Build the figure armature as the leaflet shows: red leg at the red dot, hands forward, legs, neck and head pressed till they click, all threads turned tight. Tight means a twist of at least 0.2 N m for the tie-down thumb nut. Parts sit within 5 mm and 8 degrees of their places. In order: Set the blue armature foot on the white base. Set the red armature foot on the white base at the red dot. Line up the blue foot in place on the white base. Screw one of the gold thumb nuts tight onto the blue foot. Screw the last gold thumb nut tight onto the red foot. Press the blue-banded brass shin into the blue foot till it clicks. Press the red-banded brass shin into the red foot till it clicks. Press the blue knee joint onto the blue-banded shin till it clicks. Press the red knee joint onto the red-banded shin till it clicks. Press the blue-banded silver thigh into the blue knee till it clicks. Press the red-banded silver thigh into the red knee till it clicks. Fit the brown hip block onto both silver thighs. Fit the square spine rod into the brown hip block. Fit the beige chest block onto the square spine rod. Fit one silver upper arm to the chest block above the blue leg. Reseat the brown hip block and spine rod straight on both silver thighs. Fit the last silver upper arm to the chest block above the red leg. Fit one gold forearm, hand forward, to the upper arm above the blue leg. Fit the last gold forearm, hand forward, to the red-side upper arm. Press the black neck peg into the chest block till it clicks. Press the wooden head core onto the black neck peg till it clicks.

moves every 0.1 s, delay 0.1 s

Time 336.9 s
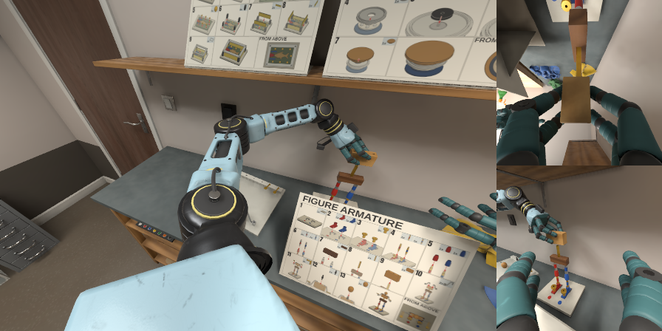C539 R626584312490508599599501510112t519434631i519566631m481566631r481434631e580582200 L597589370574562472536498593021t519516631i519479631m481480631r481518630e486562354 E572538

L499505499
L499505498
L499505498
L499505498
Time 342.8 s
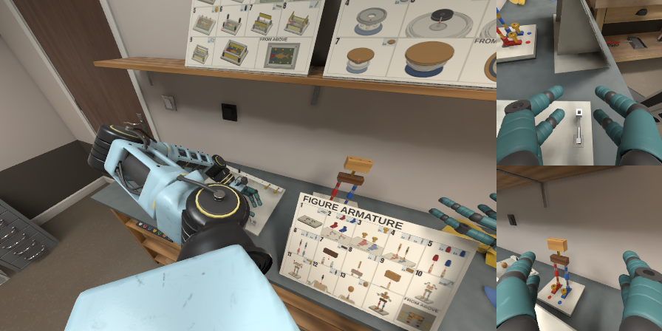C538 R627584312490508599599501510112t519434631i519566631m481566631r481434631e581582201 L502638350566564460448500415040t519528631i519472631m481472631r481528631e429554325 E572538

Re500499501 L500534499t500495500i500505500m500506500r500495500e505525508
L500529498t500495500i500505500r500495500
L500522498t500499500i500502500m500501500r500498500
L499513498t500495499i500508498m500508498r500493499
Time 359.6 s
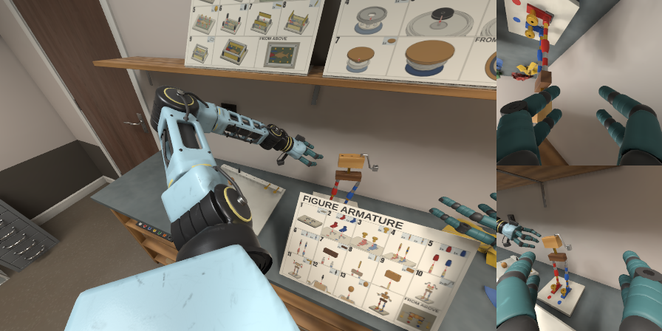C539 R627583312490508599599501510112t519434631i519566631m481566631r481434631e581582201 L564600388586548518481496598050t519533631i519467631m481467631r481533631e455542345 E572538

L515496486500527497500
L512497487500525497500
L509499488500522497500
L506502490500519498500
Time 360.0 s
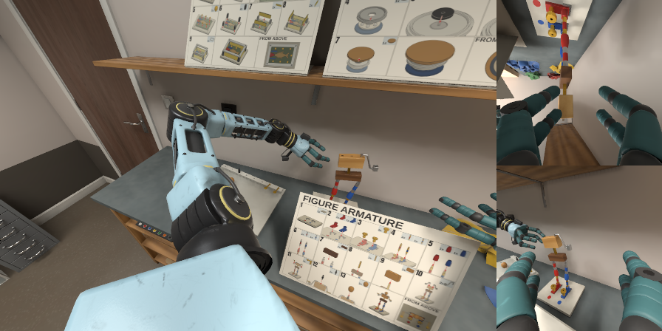C539 R627583312490508599599501510112t519434631i519566631m481566631r481434631e580582200 L570599383588546489514496599050t519533631i519467631m481467631r481533631e459551349 E572538

L504504491500516498500
L502504494500511499500
L501502496
hold
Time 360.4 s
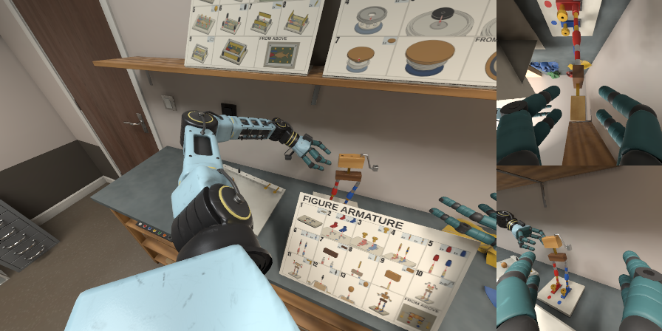C539 R627583312490508599599501510112t519434631i519566631m481566631r481434631e580582200 L572600380585544472534495594050t519533631i519467631m481467631r481533631e464556351 E572538

hold
hold
L502500497
L507502496500499501500
L512505494
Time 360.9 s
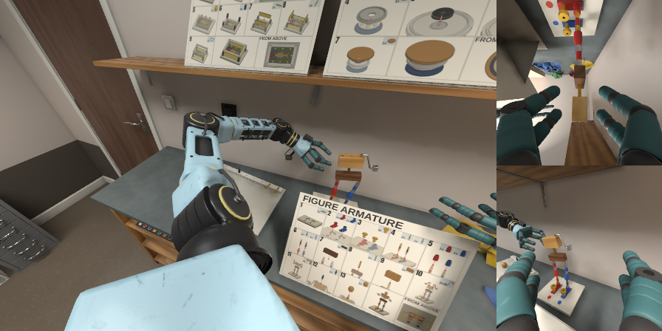C539 R627583312490508599599501510112t519434631i519566631m481566631r481434631e581582200 L572601380585544470535495594050t519533631i519467631m481467631r481533631e465557351 E572538

L515507493
L518509492
L520510491
L521510491
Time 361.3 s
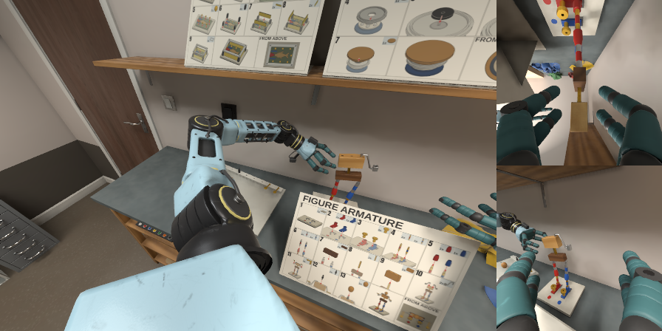C539 R627583312490508599599501510112t519434631i519566631m481566631r481434631e580582200 L577603378585544471535496594050t519533631i519467631m481467631r481533631e468560352 E572538

L521510491
L520510491
L518509492
L516508492
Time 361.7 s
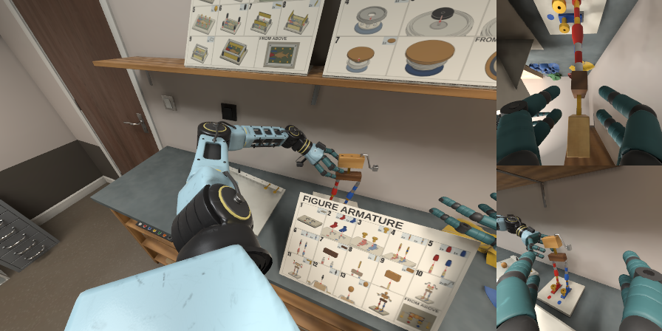C539 R627583312490508599599501510112t519434631i519566631m481566631r481434631e580582200 L585607376585544471535496594050t519533631i519467631m481467631r481533631e473565353 E572538

L513506493
L510505494
L507503496
L504502497
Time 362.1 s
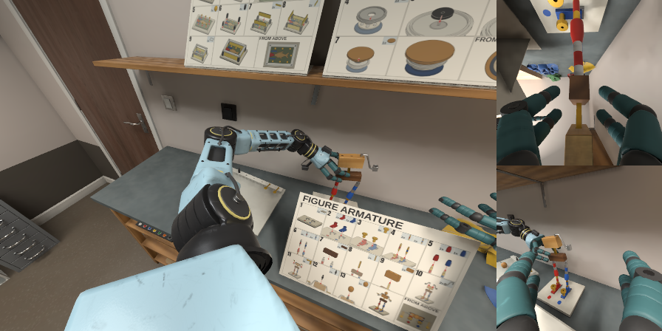C539 R626583312490508599599501510112t519434631i519566631m481566631r481434631e580582200 L590610374585544471535496594050t519533631i519467631m481467631r481533631e477568353 E572538

hold
hold
hold
Lt500495500i500505500m500505500r500495500
hold
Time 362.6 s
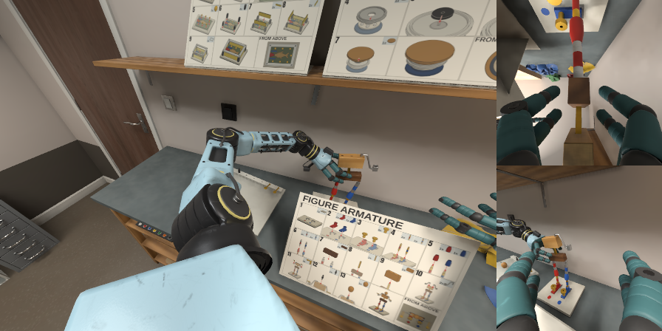C539 R626583312490508599599501510112t519434631i519566631m481566631r481434631e580582200 L591610373585544471534496594050t519533631i519467631m481467631r481533631e478569353 E572538

L499499497t500495500m500505500r500495500
Lt500495500i500505500m500505500r500495500
Lt500495500i500505500m500505500r500495500
Lt500495500i500505500m500506500r500495500
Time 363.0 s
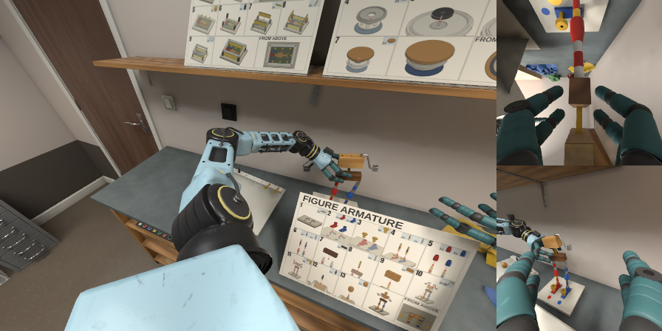C539 R626583312490508599599501510112t519434631i519566631m481566631r481434631e580582200 L591610373585544471534496594040t519528631i519472631m481472631r481528631e478569353 E572538

Lt500495500i500505500m500506500r500495500
Lt500495500i500505500m500506500r500495500
Lt500495500i500505500m500506500r500495500
Lt500495500i500505500m500506500r500495500
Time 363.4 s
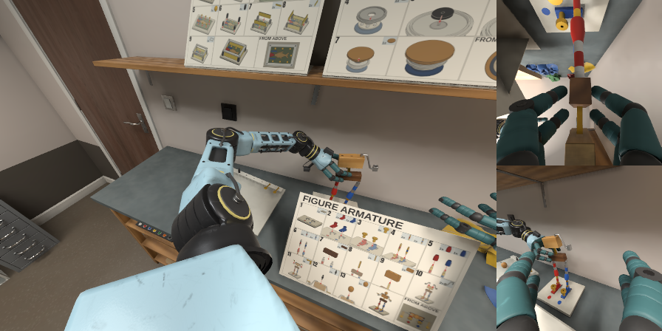C539 R626583312490508599599501510112t519434631i519566631m481566631r481434631e580582200 L591611373585544471534496594028t519522631i519477631m481478631r481522631e478569353 E572538

Lt500495500i500505500m500506500r500495500
Lt499500500i500502500m500506500r500495500
Lt500501500i500499500m500506500r500495500
Lm500506500r500495500
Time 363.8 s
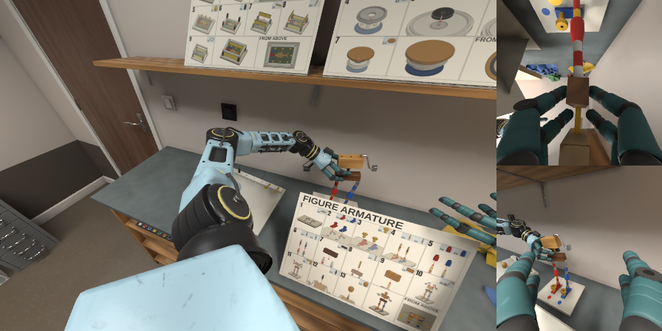C539 R626583312490508599599501510112t519434631i519566631m481566631r481434631e580582200 L591610373585544471534496594021t519518631i519480631m481485631r481517631e478569353 E572538

Lm500506500r500495500
Lm500506500r500495500
Lm500501500r500495500
Lt500498500i500502500m500503499r500499500
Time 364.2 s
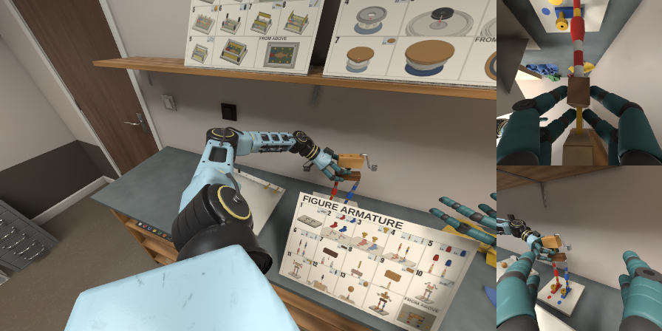C539 R627583312490508599599501510112t519434631i519566631m481566631r481434631e580582200 L591610373585544471534496594024t519519631i519480631m481490632r481512631e478569354 E572538

L499499499t500489497i500516495m500516492r500486494
Lt500481492i500528487m500529483r500474485
Lt500476488i500535480m500535475r500466477
Li500533481m500534476r500467477
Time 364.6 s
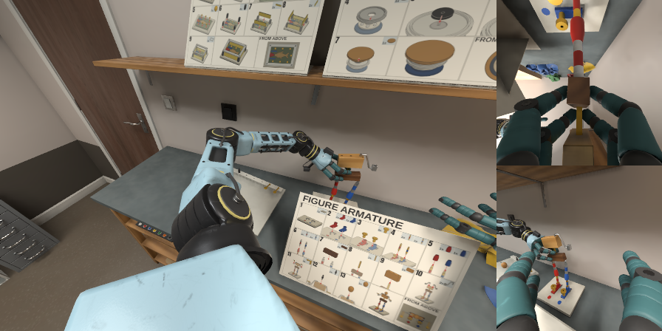C539 R626583312490508599599501510112t519434631i519566631m481566631r481434631e580582200 L591611373585544471534496594018t519517631i519482631m481491631r481510631e478569353 E572538

Lt500478489r500468478
hold
Li500533481
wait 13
L498498498
L499497498500500501500
L499495498500501502500
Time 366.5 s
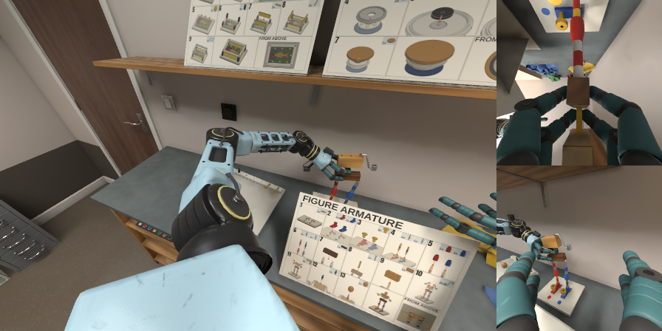C539 R626583312490508599599501510112t519434631i519566631m481566631r481434631e580582200 L591611373585544471534496594017t519516630i519483631m481492631r481509630e478569353 E572538

L499494499500501503500
L500493498500501503500
L502494497500501504500
L504495497500502504500
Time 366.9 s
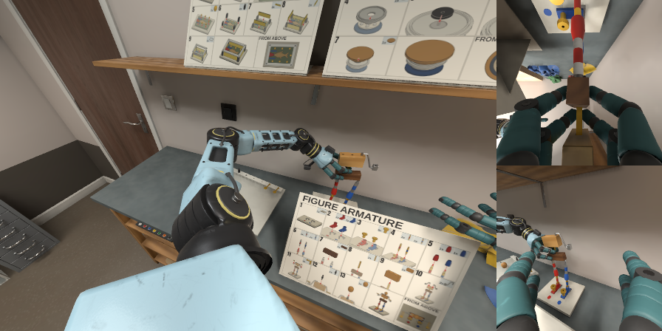C539 R626583312490508599599501510112t519434631i519566631m481566631r481434631e580582200 L591609373583547470536497593017t519516630i519483631m481492631r481509630e478569354 E572538

L505496498500502505500
L505496498500501505500
L504497497
L503497497501500502500
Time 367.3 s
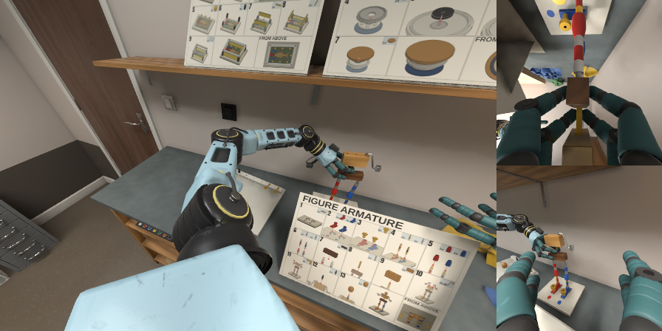C539 R626583312490508599599501510112t519434631i519566631m481566631r481434631e580582200 L593608373579552468537500593017t519516630i519483631m481492631r481509630e482570354 E572538

hold
hold
L499498498500500500500
hold
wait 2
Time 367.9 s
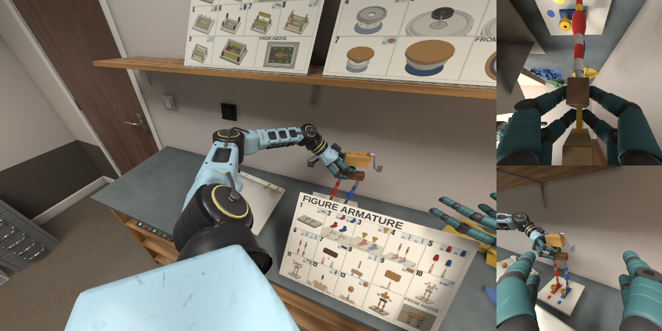C539 R626583312490508599599501510112t519434631i519566631m481566631r481434631e580582200 L594608372579553468538500593017t519516630i519483631m481492631r481509630e483570354 E572538

L499498498499501500500
L500499498499502501500
L501499498500501502500
L501499499501501503500
L501499498502500504500
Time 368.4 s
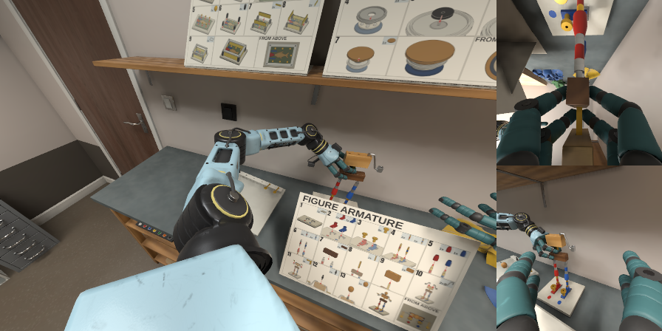C539 R626583312490508599599501510112t519434631i519566631m481566631r481434631e580582200 L594608372577554467539501592017t519516630i519483631m481492631r481509630e484570354 E572538

L501499498502500504500
L500500497502500505500i500534480m500533477
L500502498502500504500
L500504498501500504500
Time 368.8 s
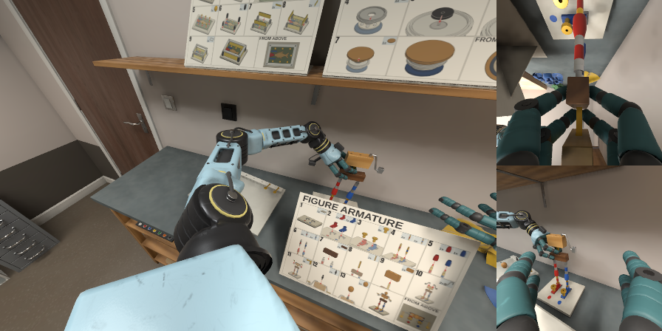C539 R626583312490508599599501510112t519434631i519566631m481566631r481434631e580582200 L595608372574559468539501592017t519516630i519483631m481492631r481509630e486570354 E572538

L500506498
L499498499500500501500r500469480
L499498499
hold
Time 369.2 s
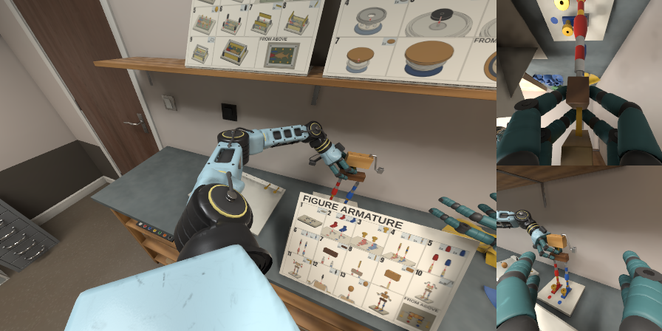C538 R627583312490508599599501510112t519434631i519566631m481566631r481434631e581582201 L595608372574560468539501592017t519516630i519483631m481492631r481509630e487570354 E572538

hold
hold
hold
L499499498500500500500
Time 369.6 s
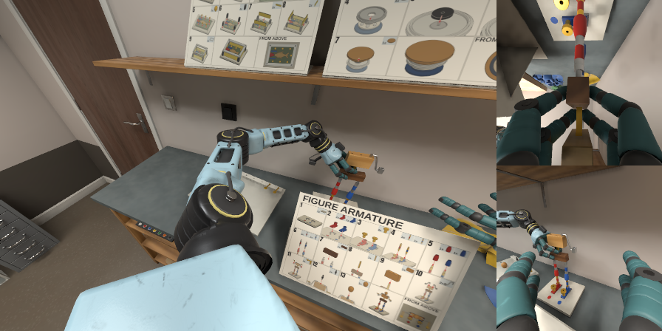C539 R626583312490508599599501510112t519434631i519566631m481566631r481434631e580582200 L595608372573560468539501592017t519516630i519483631m481492631r481509630e486570354 E572538

L499499499500500498500
hold
L500499498
hold
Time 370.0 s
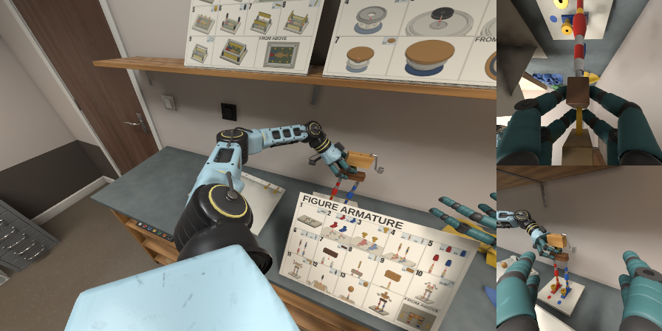C539 R626583312490508599599501510112t519434631i519566631m481566631r481434631e580582200 L595608372574559468539501592017t519516630i519483631m481492631r481509630e486570354 E572538

hold
L500499498500500499500
L499498499499500497500
L498498499498500496500
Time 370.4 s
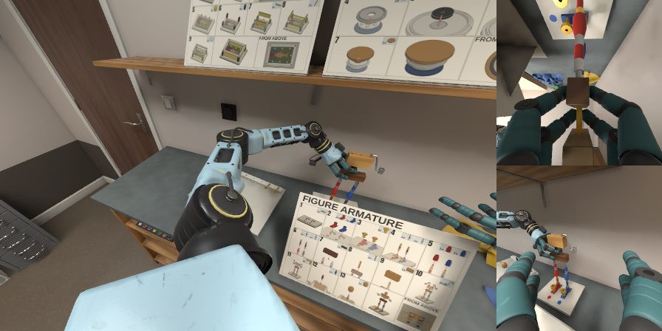C539 R626583312490508599599501510112t519434631i519566631m481566631r481434631e580582200 L595608372575558468539501592017t519516630i519483631m481492631r481509631e486570354 E572538

L498498499498499496500
L499499498499499497500
hold
hold
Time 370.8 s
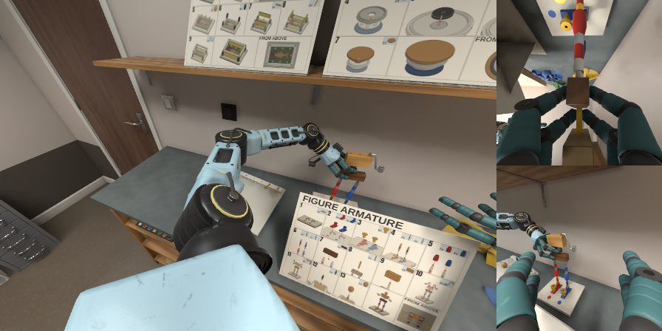C539 R626583312490508599599501510112t519434631i519566631m481566631r481434631e580582200 L595608372577555467538501592017t519516630i519483631m481492631r481509631e485571354 E572538

L501498498501500501500
L501499498501501503500
L501499498502500504500
L500500497502500504500
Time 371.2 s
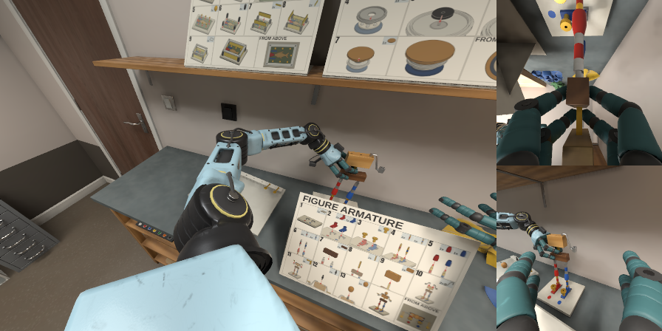C539 R626583312490508599599501510112t519434631i519566631m481566631r481434631e580582200 L596608372576556467539501592017t519516630i519483631m481492631r481509631e485571354 E572538

L500500497502500503500
L500501498501500503500
L500502498
hold
